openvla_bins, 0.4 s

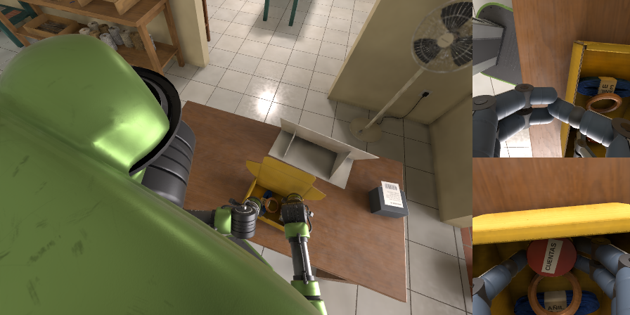R 228 245 899, 0 48 87, -45 78 -43, 45, tips 0 -32 145, 12 31 146, -12 30 146. L 54 239 798, 0 48 87, 46 -78 43, 0, tips 0 6 129, 12 -3 130, -12 -3 131. Base. Camera 1725, 0 -48 -88

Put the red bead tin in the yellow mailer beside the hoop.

128 132 135 128 128 128 62 128 128 128 128 128 128 128 128 128 128 128 128 128 128 128 0 128 128 128 128 128 128 128 128 128 128 128 128
